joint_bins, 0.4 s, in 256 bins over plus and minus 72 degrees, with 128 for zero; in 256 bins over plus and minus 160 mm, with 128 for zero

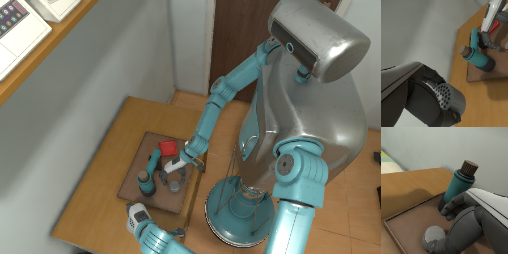R joints 39 5 -82 81 2 -51 85, 400 124 80, -2 36 -93, 98 20 6, 55, tips 15 11 124, 21 81 125, 4 81 125. L joints 29 71 -35 105 84 -42 -40, 477 348 258, 30 7 -95, -57 81 -12, 49, tips 14 -15 124, 21 -78 125, 4 -79 125. Torso joints 449. Base. Camera 274 527 1107, 7 -57 -82, -99 -12 0

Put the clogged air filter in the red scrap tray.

141 129 134 146 141 108 125 159 128 128 128 128 128 128 128 128 128 128 128 128 128 128 128 128 90 128 128 128 128 128 128 128 128 128 128 128 128 128
